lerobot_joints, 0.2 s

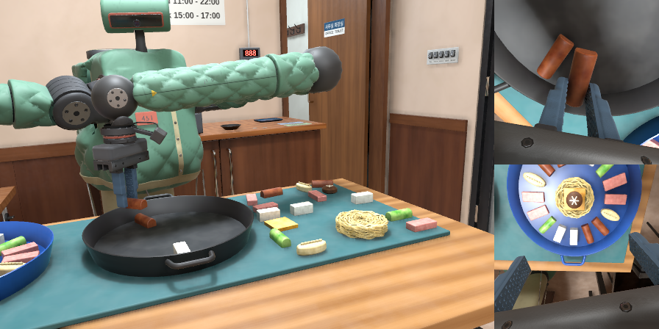R joints 154 87 -128 118 -75 111 -148, 535 -570 290, 0 0 -100, 0 -100 0, 110. L joints 96 4 -93 106 95 -86 132, 554 -261 81, 0 0 -100, 51 -86 0, 21. Torso joints 570. Base. Camera 1332 -499 313, -80 56 -22, 58 81 -5
{"right_j1.pos": 154.1, "right_j2.pos": 86.6, "right_j3.pos": -128.0, "right_j4.pos": 117.5, "right_j5.pos": -74.9, "right_j6.pos": 111.3, "right_j7.pos": -147.5, "right_grip.pos": 100, "left_j1.pos": 96.5, "left_j2.pos": 3.7, "left_j3.pos": -93.1, "left_j4.pos": 105.6, "left_j5.pos": 95.2, "left_j6.pos": -85.5, "left_j7.pos": 132.1, "left_grip.pos": 19, "t1.pos": 570.4, "forward.pos": 0.0, "left.pos": 0.0, "turn_left.pos": 0.0}

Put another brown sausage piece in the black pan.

{"right_j1.pos": 154.0, "right_j2.pos": 86.6, "right_j3.pos": -128.0, "right_j4.pos": 117.6, "right_j5.pos": -74.9, "right_j6.pos": 111.2, "right_j7.pos": -147.4, "right_grip.pos": 100, "left_j1.pos": 96.0, "left_j2.pos": 2.4, "left_j3.pos": -93.8, "left_j4.pos": 104.7, "left_j5.pos": 94.7, "left_j6.pos": -84.9, "left_j7.pos": 132.3, "left_grip.pos": 17, "t1.pos": 571.3, "forward.pos": 0.0, "left.pos": -0.2, "turn_left.pos": 0.0}
